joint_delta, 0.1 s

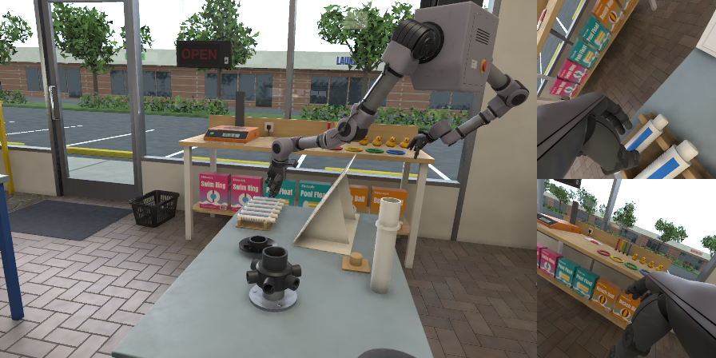R joints -51 58 106 -37 -39 134, 322 -525 213, 38 0 -93, 65 -71 26, 96, tips 15 -12 123, 26 105 124, 5 106 125, -16 106 122, -40 102 103. L joints 27 1 50 6 -58 -65, 559 298 59, 0 47 -88, -54 75 39, 34, tips 15 -22 124, 23 -71 125, 5 -72 125, -11 -40 67, -27 -38 60. Torso joints 601. Base. Camera -496 1306 497, 71 -66 -25, -67 -74 4

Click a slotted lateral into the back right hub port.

L513506457510531491499t500499500i500501500m500500500r500500500l500500500 B500500500
